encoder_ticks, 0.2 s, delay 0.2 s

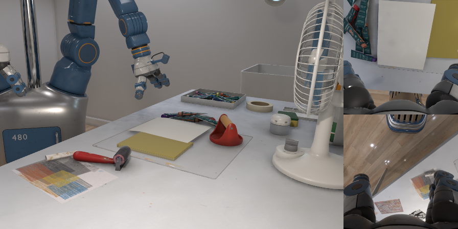R joints -17 29 6 102 -25 60 -53, 446 -52 169, 0 0 -100, 0 100 0, 115, tips 0 -72 116, 15 70 117, -15 70 117. L joints -61 18 -93 134 -20 22 126, 327 387 124, 16 27 -95, 77 -64 -5, 115, tips 0 91 100, 15 -91 103, -15 -90 104. Torso joints 60. Camera 1245 139 320, -91 31 -27, 32 95 4
1850,2377,2117,3206,1766,2732,1450,115,0,-72,116,15,70,117,-15,70,117,1354,2258,985,3569,1825,2297,3486,115,0,91,100,15,-91,103,-15,-90,104,60

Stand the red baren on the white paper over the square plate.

1850,2376,2117,3206,1766,2732,1450,115,0,-72,116,15,70,117,-15,70,117,1451,2212,1077,3504,1803,2347,3412,115,0,82,109,15,-81,111,-15,-81,111,60
